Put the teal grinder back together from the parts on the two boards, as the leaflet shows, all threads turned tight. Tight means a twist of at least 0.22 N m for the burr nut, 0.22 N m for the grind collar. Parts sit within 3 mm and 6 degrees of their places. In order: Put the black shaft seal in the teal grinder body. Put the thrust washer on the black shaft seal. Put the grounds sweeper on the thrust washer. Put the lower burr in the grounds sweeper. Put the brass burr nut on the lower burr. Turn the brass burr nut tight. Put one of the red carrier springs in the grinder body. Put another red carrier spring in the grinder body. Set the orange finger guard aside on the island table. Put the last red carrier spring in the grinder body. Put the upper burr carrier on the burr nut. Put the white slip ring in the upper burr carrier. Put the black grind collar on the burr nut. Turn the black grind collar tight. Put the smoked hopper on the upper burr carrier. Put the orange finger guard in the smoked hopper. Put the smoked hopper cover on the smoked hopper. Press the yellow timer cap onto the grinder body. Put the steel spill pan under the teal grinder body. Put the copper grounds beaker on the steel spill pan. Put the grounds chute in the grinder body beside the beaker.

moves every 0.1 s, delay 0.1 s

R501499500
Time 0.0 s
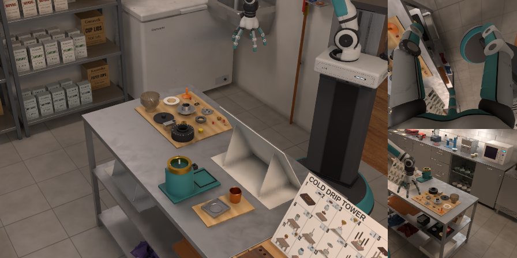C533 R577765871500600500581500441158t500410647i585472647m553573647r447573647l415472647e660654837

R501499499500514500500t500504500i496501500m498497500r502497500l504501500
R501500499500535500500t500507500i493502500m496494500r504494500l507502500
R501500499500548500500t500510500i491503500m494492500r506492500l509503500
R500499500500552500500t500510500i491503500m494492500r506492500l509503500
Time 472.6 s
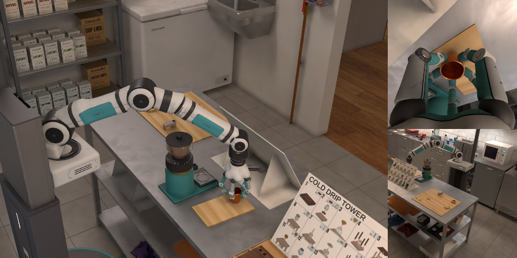C533 R547829639500600500416500445045t500469646i530490646m518525646r482525646l471490646e457719641

R496482501
R491480502
R483477508
R475474515
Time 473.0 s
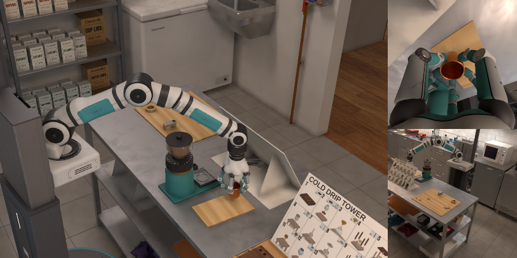C533 R545822640500600500416500445045t500469646i530490646m518525646r482525646l471490646e455714642

R470468526
R469464535
R470470543
R472482547
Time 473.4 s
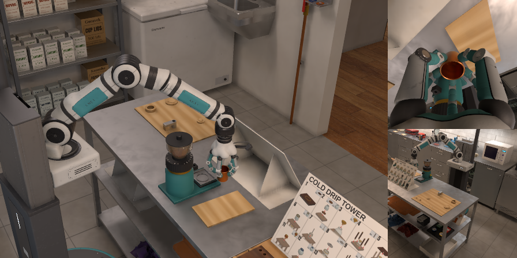C533 R532808652501600500416501445045t500469646i530490646m518525646r482525646l471490646e444698646

R475500545
R478513540
R484521531
R491522522
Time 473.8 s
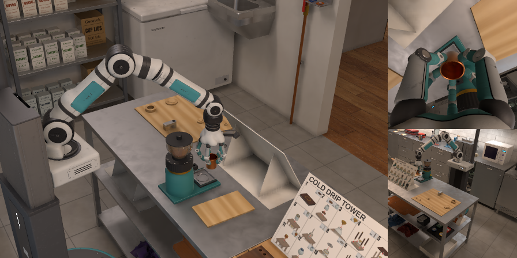C533 R522810671500600500416500445045t500469646i530490646m518525646r482525645l471490646e438692654

R494518512
R494512504
R489510496
R485511491l509504496
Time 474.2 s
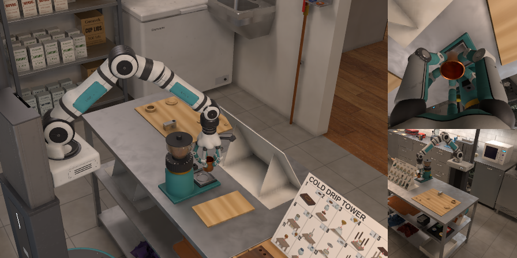C533 R520818675500600500416500445045t500469646i530490646m518525646r482525645l471490646e439694658

R486509491
R490505494
hold
R498500499
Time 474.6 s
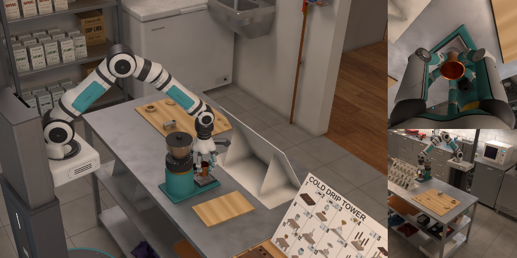C533 R514821672500600500416500445045t500470646i530490646m518525646r482525646l471490646e438693656

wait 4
R500499499
hold
hold
hold
